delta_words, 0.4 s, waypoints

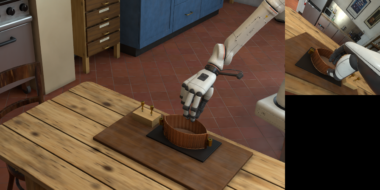R 244 942 1456, -20 96 -18, -63 -26 -73, 28, tips 22 42 176, 34 91 178, 9 91 178, -14 58 91, -30 56 82. Base. Camera 1055, 1 50 86, 100 -3 0

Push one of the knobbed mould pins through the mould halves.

R left 50 up 45 away 25 tipaway 2 cw 4 tipright 3 open 2t500499500i500501500m500501500r500499502l501499502
